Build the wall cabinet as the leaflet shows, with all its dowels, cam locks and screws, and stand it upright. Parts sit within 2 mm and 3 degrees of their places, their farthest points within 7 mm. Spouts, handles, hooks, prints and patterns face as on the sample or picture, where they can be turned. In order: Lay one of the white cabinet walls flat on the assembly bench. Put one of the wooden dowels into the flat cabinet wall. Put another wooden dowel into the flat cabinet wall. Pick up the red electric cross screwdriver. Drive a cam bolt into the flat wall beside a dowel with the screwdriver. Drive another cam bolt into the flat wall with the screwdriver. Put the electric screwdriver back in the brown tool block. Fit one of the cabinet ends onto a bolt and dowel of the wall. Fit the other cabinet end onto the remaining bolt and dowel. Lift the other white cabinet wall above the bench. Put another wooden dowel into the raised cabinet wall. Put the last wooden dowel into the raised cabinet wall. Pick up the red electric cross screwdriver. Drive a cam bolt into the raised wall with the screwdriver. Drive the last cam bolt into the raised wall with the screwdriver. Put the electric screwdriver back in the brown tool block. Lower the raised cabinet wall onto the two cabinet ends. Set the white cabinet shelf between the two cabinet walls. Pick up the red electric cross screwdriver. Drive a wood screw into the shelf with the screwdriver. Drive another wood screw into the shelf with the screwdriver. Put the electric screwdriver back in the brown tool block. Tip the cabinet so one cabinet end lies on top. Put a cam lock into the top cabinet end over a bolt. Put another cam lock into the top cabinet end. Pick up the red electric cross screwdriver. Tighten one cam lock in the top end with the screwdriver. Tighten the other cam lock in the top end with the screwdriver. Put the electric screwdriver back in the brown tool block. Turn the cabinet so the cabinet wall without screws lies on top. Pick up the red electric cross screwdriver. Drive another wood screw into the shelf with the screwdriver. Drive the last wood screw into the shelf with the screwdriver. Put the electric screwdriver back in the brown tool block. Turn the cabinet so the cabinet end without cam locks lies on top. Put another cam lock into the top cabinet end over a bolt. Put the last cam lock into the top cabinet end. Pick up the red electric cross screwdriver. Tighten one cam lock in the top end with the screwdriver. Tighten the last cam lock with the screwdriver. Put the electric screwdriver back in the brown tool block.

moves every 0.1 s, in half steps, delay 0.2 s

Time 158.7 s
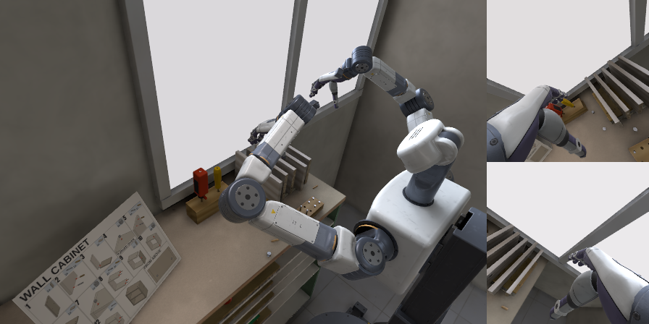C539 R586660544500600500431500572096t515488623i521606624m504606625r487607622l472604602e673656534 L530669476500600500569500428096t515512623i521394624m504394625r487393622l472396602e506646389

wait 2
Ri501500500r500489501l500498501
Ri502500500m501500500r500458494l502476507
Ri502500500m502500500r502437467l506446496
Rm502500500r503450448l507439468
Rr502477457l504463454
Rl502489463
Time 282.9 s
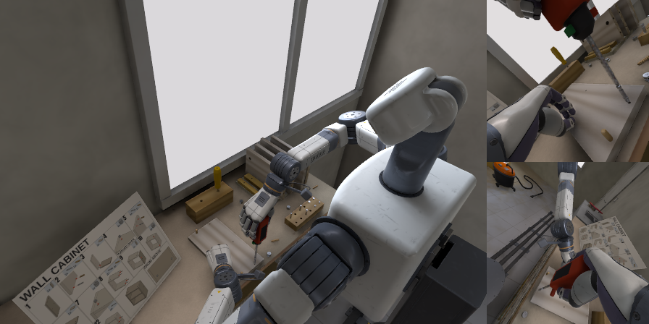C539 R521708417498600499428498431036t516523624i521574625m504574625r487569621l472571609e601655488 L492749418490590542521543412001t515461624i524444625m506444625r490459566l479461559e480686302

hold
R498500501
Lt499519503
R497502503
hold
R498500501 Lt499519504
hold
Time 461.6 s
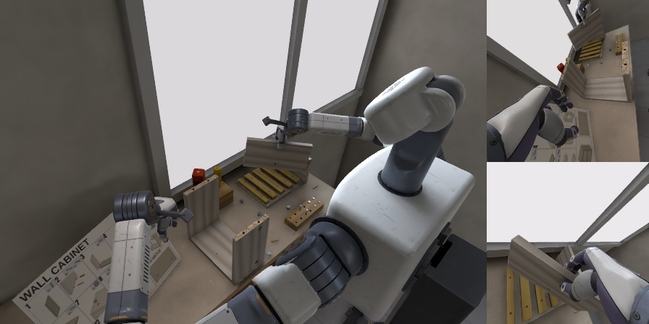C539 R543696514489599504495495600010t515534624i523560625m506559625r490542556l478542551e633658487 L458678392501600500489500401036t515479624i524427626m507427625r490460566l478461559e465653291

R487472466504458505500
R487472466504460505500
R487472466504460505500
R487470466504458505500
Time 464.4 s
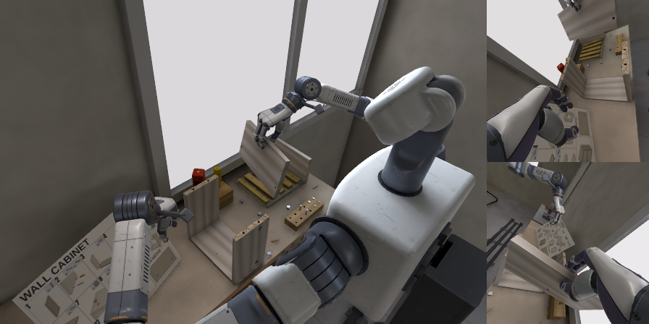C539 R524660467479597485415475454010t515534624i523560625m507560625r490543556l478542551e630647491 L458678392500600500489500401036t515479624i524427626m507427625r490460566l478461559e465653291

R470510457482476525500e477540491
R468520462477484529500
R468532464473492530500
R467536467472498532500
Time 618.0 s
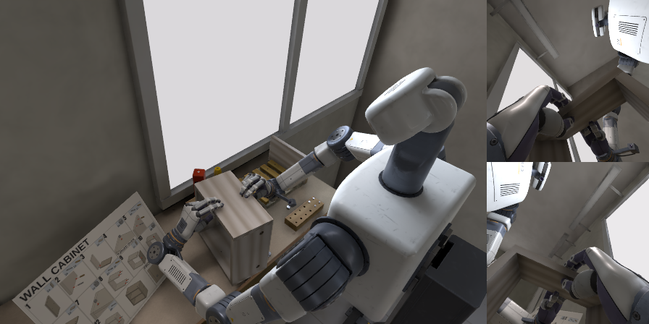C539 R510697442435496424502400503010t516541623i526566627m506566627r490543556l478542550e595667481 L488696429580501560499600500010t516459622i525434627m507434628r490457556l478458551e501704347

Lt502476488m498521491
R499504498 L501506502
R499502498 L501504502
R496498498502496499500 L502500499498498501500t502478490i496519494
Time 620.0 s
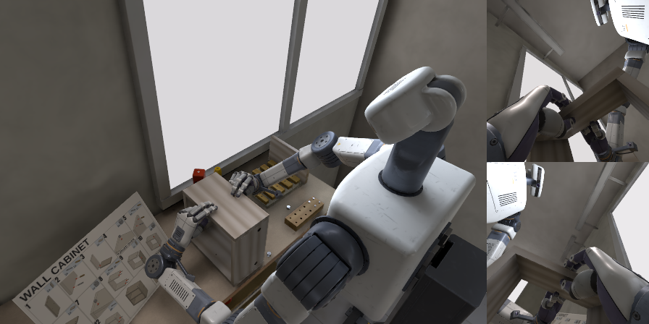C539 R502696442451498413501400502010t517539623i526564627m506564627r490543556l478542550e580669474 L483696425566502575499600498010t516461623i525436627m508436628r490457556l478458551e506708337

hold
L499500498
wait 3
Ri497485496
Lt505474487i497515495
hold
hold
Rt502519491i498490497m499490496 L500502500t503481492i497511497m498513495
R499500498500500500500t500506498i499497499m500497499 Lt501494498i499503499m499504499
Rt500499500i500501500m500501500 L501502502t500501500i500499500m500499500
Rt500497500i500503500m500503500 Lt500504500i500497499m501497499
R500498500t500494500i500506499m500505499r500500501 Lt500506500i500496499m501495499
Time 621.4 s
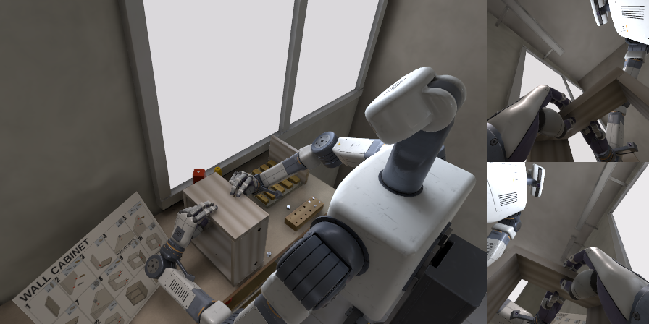C539 R502696442451498413501400502012t517539623i527566627m505566627r490543556l478542550e580669474 L483696425566502575499600498012t516462623i526435627m507435628r490457556l478458551e506708337

R503498503t499484500i498510498m500511498r500498505l500499501 L497500497t499516501i499490499m500489498r500500503l500500503
R515500524t498485501i498506499m501506499l501498505 L481498477t499513501i498493499m499493498r500502506l500501503
R527502548i498502499m501501499r500497504l501497505 L463498455i498497499m499497498r500503507l501502506
R532502557i499498500r500498504l501498506 L456498451m499502499r500501504l500501503
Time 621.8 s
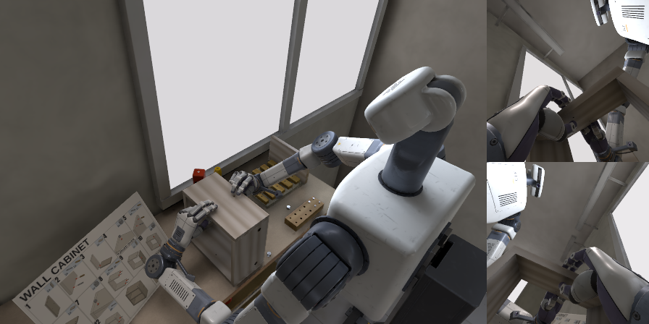C539 R503696442451498413501400502030t517528623i525574626m505574626r490542559l478541551e580669474 L483696425566503575499600498030t516472624i525427626m508427627r490457558l478458553e506708337

R526500546 L464500460t500502500i500502500r500500502l500500503
R516500528l500500503 L478498477r500500502l500500502
Rr500501502 L492500491
Ri500499500 Lr500500502
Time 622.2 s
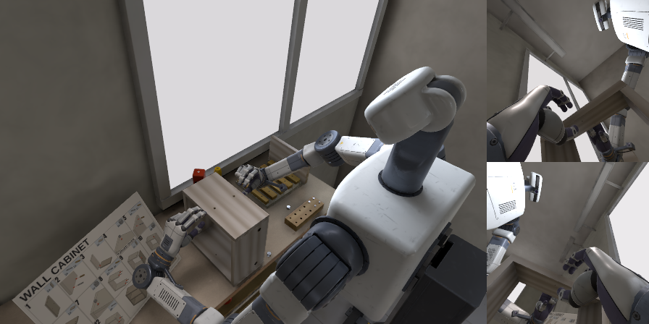C539 R508696452451498413501400502036t515521624i524573626m506573625r490539564l479539558e583669476 L476696416566503575499600498036t515478624i524427625m506427625r490459563l478460557e503706333

Rl500500501 Lr500501501l501500501
Lr500501501
R507496505495500494500t500504500i500495500m500495500 Ll500501501
R519486513483500483500 Ll500501501
R529478523474500475500t499500500i500499500m500500501
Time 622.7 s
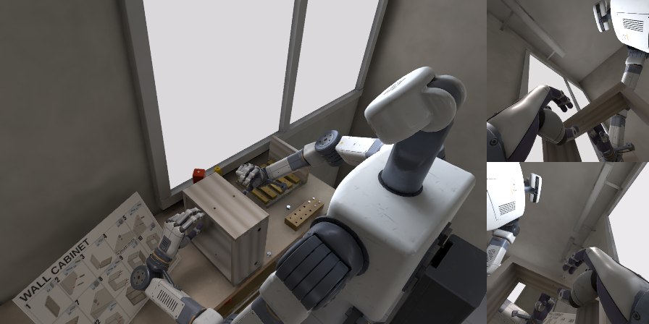C539 R509696453451498413501400502036t515521624i524572626m506573625r490540566l478539559e584669476 L475696416566503575499600498036t515479624i524428625m506427625r490460565l479460559e502706333

R535476526468500472500t500507499i499496499m500497499l501500499
R535476526469500472500t500501500i500499500m500499500l501500500
R535476526470500470500t501506499i499496499m500495499r500500499l500500499
R533474524470500470500t500498500i500501500m500500501r500500501l500500501e558468529
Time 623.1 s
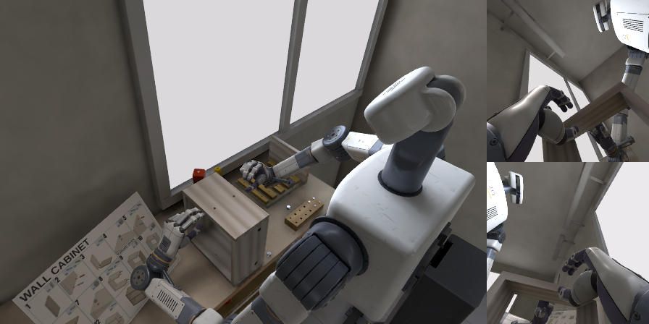C539 R513693456451492413487402517029t515525624i524568625m506569625r490540566l479539559e592666481 L475696416566503575499600498036t515479624i524428625m506427625r490460566l479461560e502706333

R533474524470500470500m500501500
R533474524468500472500t500498501r500500501
R533476524470500473500t500499501
R533476524471500472500
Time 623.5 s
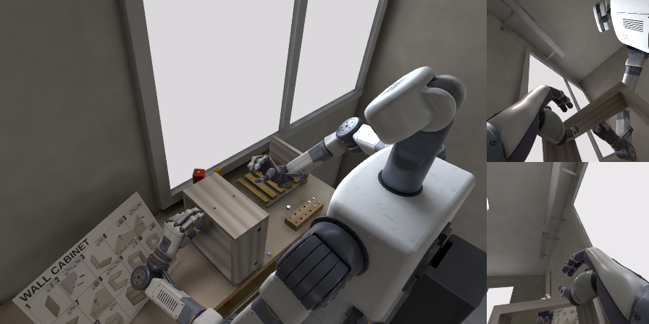C539 R520687461448484416468413536025t515527624i523567625m506567625r490540566l479539560e604661487 L475696416566503575499600498036t515479624i524428625m506427625r490460566l479461560e502706333

R533476524470500470500
R535476523470500470500
R535474523468500472500e563458510
R535474523470500473500e569460505
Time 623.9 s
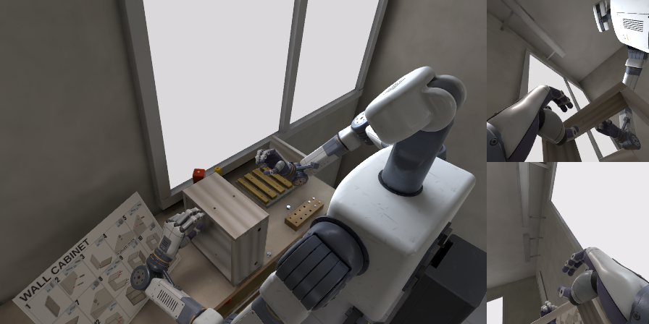C539 R526682466444478420452430553027t515526625i523567625m506568625r490540566l479539560e617654490 L475696416566503575499600498036t515479624i524428625m506427625r490460566l479461560e502706333

R533474524470500470500e578470497
R533474524470500470500e580468493
R535474526471500472500e572460492
R535474523471500472500e575460487 L500500500
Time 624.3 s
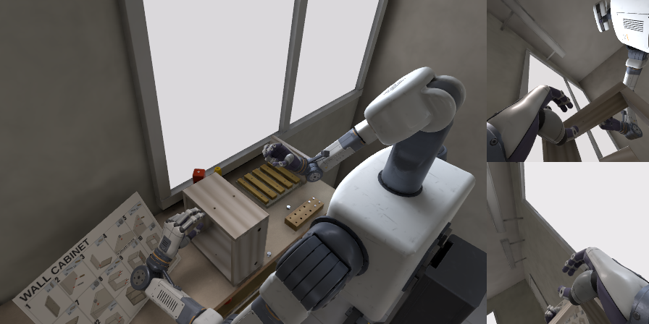C539 R532677471439473425440453565027t515526625i523567625m506568625r490540566l479539560e631647491 L475696416566503575499600498036t515479624i524428625m506427625r490460566l479461560e502706333

R533474524470500470500e581468479
R535474523470500470500
R534474522473500473500
R525480518478502480500
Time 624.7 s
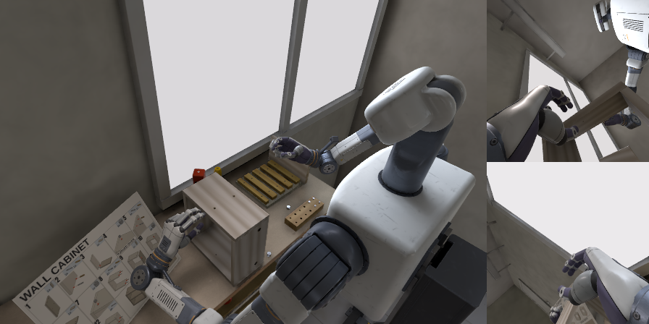C539 R539672476434471431434480572027t515526625i523567625m506568625r490540566l479539560e646640488 L475696416566503575499600498036t515479624i524428625m506427625r490460566l479461560e502706333

R513490510
hold
hold
hold
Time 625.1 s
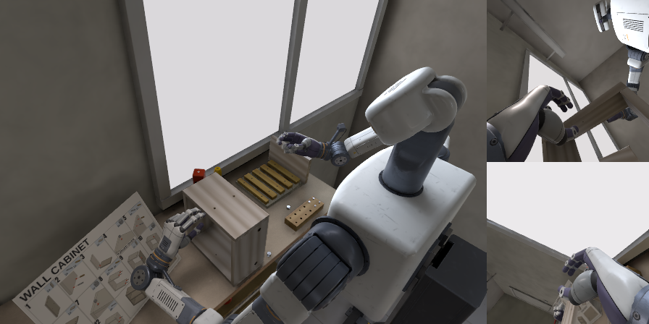C539 R544668480429470436433501574027t515526625i523567625m506568625r490540566l479539560e657635484 L475696416566503575499600498036t515479624i524428625m506427625r490460566l479461560e502706333

hold
R500498500498500501500
R499492506494500502500
R496486514487502503500
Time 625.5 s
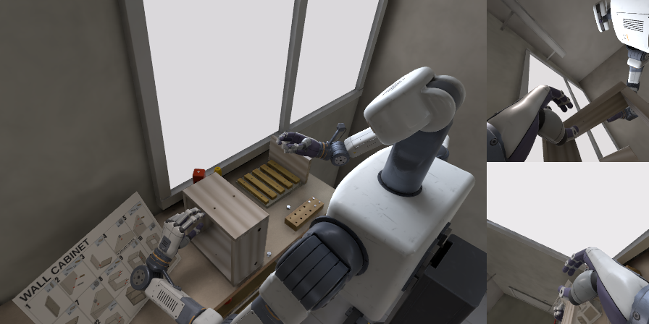C539 R544668480429470436433501574027t515526625i523567625m506568625r490540566l479539560e657635484 L475696416566503575499600498036t515479624i524428625m506427625r490460566l479461560e502706333

R492478522480504504500
R492470528474506506500
R494462536466508510500
R495456544459508513500
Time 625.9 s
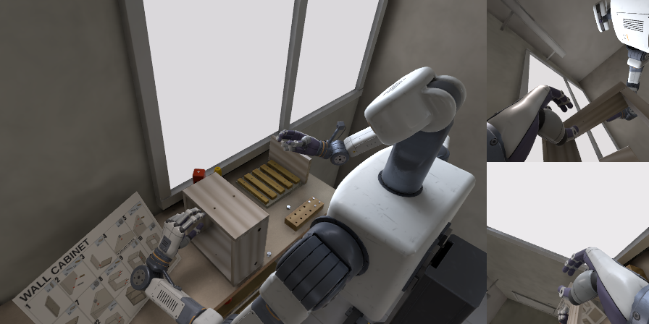C539 R543665482429464439434505575027t515526625i523567625m506568625r490540566l479539560e657635484 L475696416566503575499600498036t515479624i524428625m506427625r490460566l479461560e502706333

R495452551452508514500
R496446558444508518500e497490503
R500444565440508522500
R504444570434508527500
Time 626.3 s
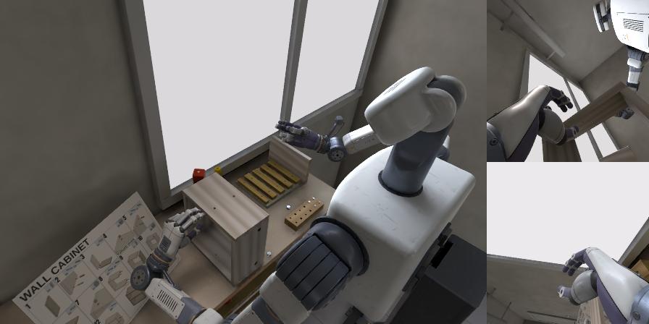C539 R542656491430445455437520575027t515526625i523567625m506568625r490540566l479539560e657635484 L475696416566503575499600498036t515479624i524428625m506427625r490460566l479461560e502706333

R509448576429506530500
R513452581424506534500
R517456582421506540500e495490504
R521462581418504545500e495488504
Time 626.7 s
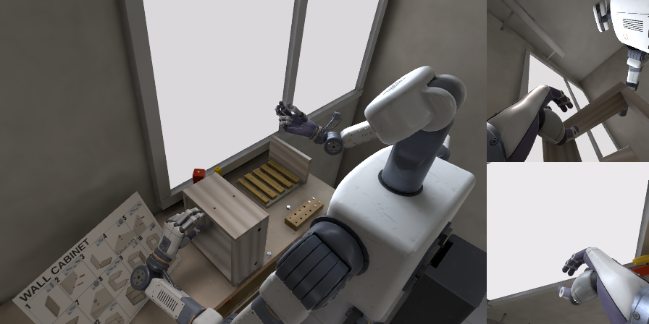C539 R543644506440421489435540564027t515526625i523567625m506568625r490540566l479539560e656634484 L475696416566503575499600498036t515479624i524428625m506427625r490460566l479461560e502706333

R523472577416504549500e495488504
R525482573414504553500
R528492568412504557500
R530504564411504561500
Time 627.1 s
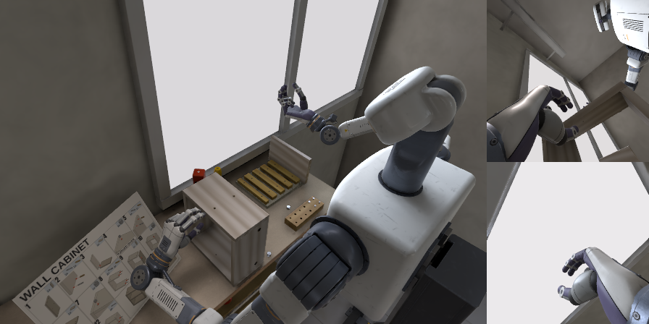C539 R548637524465414537423549541027t515526625i524567625m506568625r490540566l479539560e656632485 L475696416566503575499600498036t515479624i524428625m506427625r490460566l479461560e502706333

R529516559410506567500e495490504
R526526554411510574500e490488506
R526536546412516581500e484490508
R527546542413524586500e484494508
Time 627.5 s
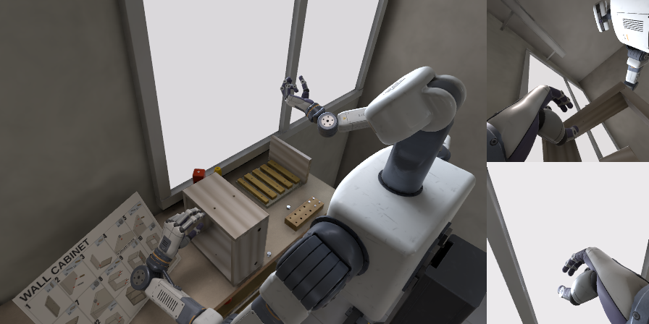C539 R555638538498443582406530518027t515526625i524567625m506568625r490540566l479539560e655631485 L475696416566503575499600498036t515479624i524428625m506427625r490460566l479461560e502706333

R526552538417532588500e478494511
R525556534424540590500e475490513
R523556525431548589500e467492514
R523556518438554585500e467494514
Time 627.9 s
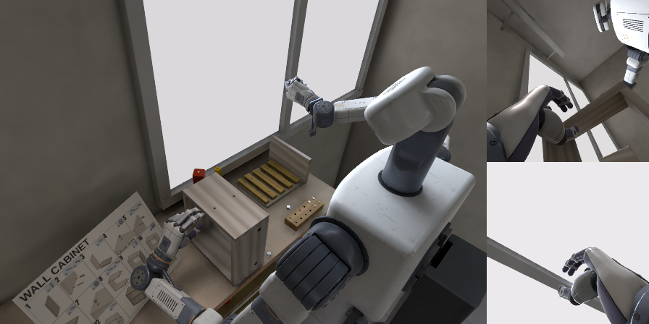C539 R561648548527506596405487528027t515526625i524567625m506568625r490540566l479539560e652629487 L475696416566503575499600498036t515479624i524428625m506427625r490460566l479461560e502706333

R520552509444560580500e467496514
R517548502452564574500e465498514
R515542496460568567500e465498514
R511538491465568561500e463498512
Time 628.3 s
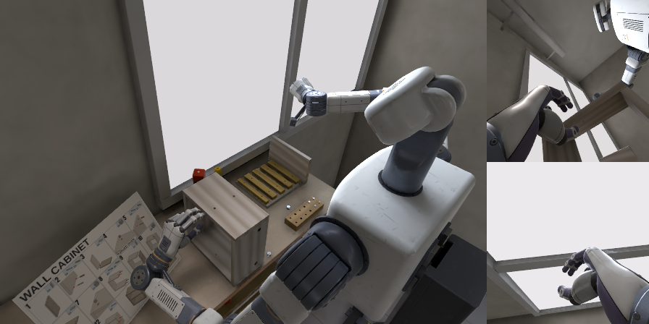C539 R566662551536563569439460568027t515526625i524567625m506568625r490540566l479539560e646628489 L475696416566503575499600498036t515479624i524428625m506427625r490460566l479461560e502706333

R507532486470568554500e465496511
R506528482473566546500e466496510
R505522478476564540500e470494507 Le500500500
R502518477480560535500e473494505
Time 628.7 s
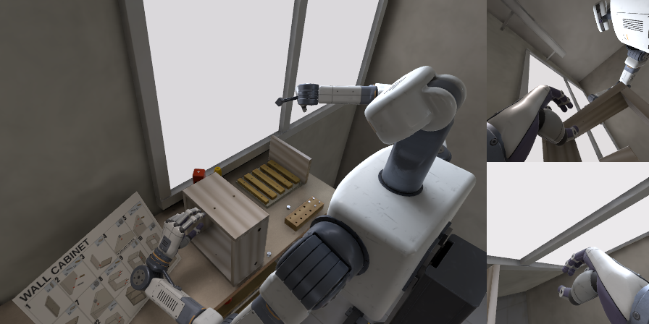C539 R568670548526590534495466594027t515526625i524567625m506568625r490540566l479539560e639628491 L475696416566503575499600498036t515479624i524428625m506427625r490460566l479461560e502706333

R502512477483556530500e475498505
R499508477485552523500e477498504
R499506477487546519500e477494504
R498504478489540515500
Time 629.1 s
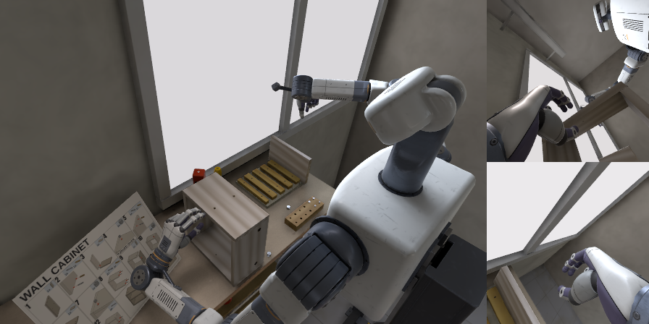C539 R568675543512599513540484590027t515526625i524567625m506568625r490540566l479539560e633627493 L475696416566503575499600498036t515479624i524428625m506427625r490460566l479461560e502706333

R500502482491534511500
R500502484494528508500
R500502487494520505500
R498502491497514503500
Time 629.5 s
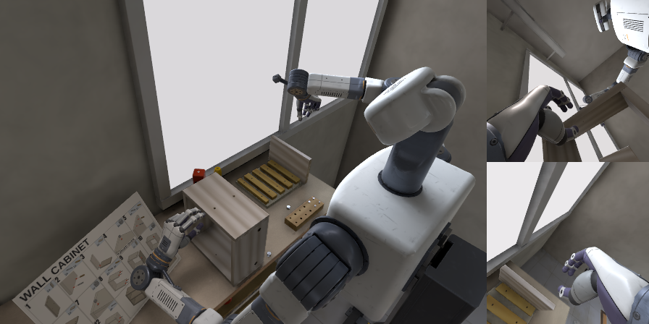C539 R568675538503600503565496576027t515526625i524567625m506568625r490540566l479539560e629627493 L475696416566503575499600498036t515479624i524428625m506427625r490460566l479461560e502706333

R499500496498508501500
hold
hold
R500504500t500501500m500499500
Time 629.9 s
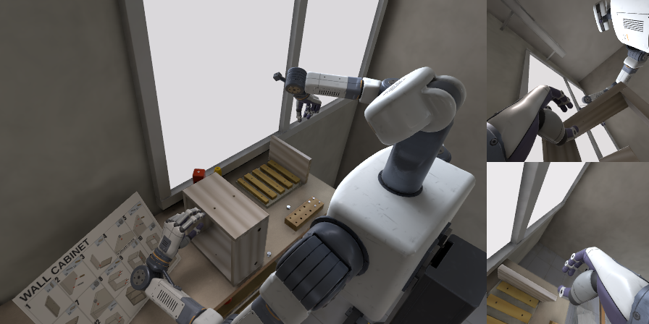C539 R567676536500600500573500568027t515526625i524567625m506568625r490540566l479539560e628627494 L475696416566503575499600498036t515479624i524428625m506427625r490460566l479461560e502706333

R495528507t500504499i500499500r500500499l500500499e492502499
R487558513t500509498i500497499m500497499r500500498l500500498
R481584518t499500500i500499500m500499500r499500500l500500499
R477600522t500497501r500500501l500500501
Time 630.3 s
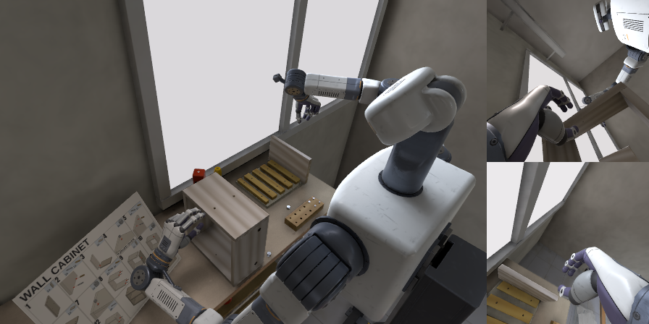C539 R567679537500600500574500568024t515528624i524567625m506567625r490540566l479539560e627627494 L475696416566503575499600498036t515479624i524428625m506427625r490460566l479461560e502706333

R476606525i500501501m500501501r500500501l500500501
R480600522e462540498
R484580516e469530497
R489556512e475522498
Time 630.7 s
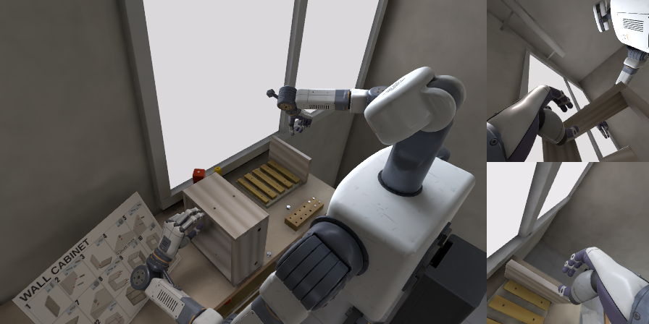C539 R562698541500600500574500568024t515527625i524566625m506567625r490540566l478539560e621635494 L475696416566503575499600498036t515479624i524428625m506427625r490460566l479461560e502706333

R492530506e487514497
R497510503e499502498
hold
hold
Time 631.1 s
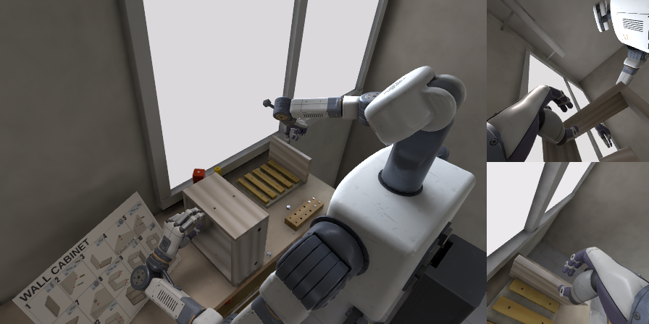C539 R560708543500600500573500568025t515527625i524566626m506567625r490540566l478539560e616639493 L475696416566503575499600498036t515479624i524428625m506427625r490460566l479461560e502706333

hold
R500528500
R500556500
R500572500
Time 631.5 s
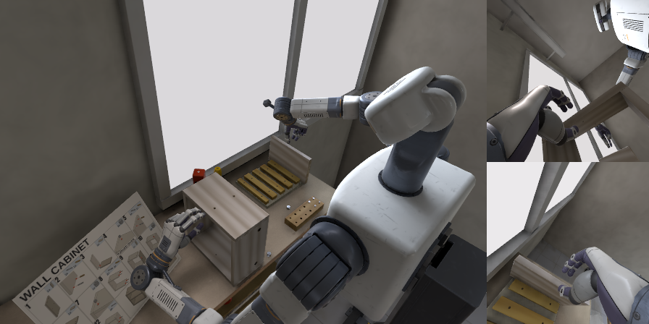C539 R560708543500600500573500568025t515527625i524566626m506567625r490540566l478539560e616639493 L475696416566503575499600498036t515479624i524428625m506427625r490460566l479461560e502706333

R498566501
R500552500
R500534500
R500522500
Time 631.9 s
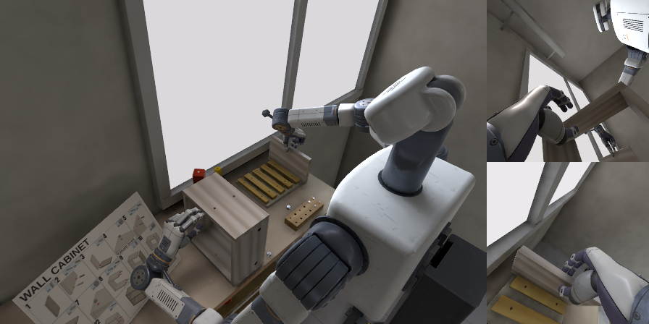C539 R560721543500600500574500568025t515527625i524566626m506567625r490540566l478539560e613645492 L475696416566503575499600498036t515479624i524428625m506427625r490460566l479461560e502706333

R500516500
R500510500
hold
hold
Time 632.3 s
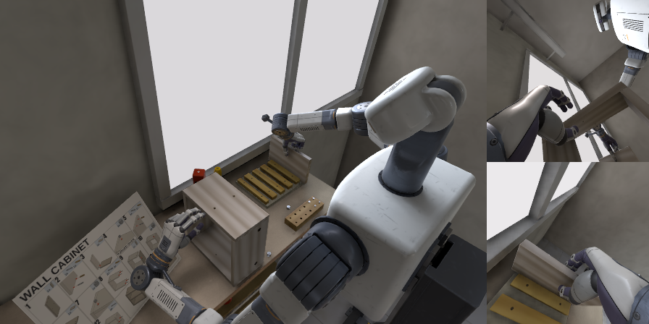C539 R560726543500600500573500568025t515527625i524566626m506567625r490540566l478539560e612648492 L475696416566503575499600498036t515479624i524428625m506427625r490460566l479461560e502706333

Rt500506500i500494500m500495500
hold
Rt500506500i500494500m500494500
Rt500505500i500496500m500494500
Rt500503500i500499500m500494500
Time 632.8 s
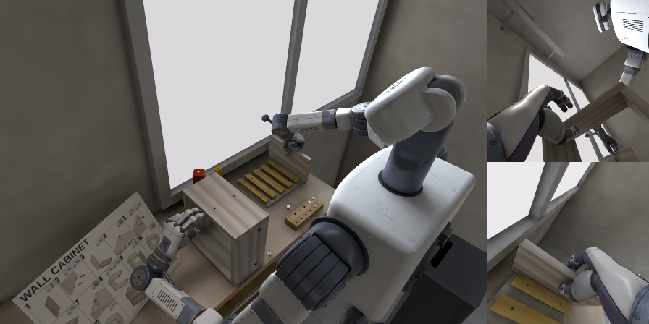C539 R560726543500600500573500568015t515532625i524562626m506563626r490540566l478539560e612648492 L475696416566503575499600498036t515479624i524428625m506427625r490460566l479461560e502706333

Rt500507498i499496499m500498499
Rt501517494i499491497m499494496r500500498l501501498
Rt503526489i498487495m499489494r500500497
Rt503527488i498486494m499488493r500500497l501500497
Rt503527489i497485494m499487494r500500497l500500498
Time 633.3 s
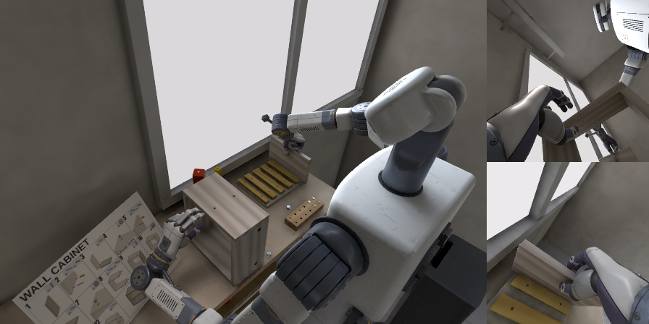C539 R560726543500600500573500568012t515533625i524560626m506560626r490540566l479539559e612648492 L475696416566503575499600498036t515479624i524428625m506427625r490460566l479461560e502706333

Rr500500497l500500498
Rr500500497l500500498
Rr500500497l501501498
hold
Rr500501497l500501498
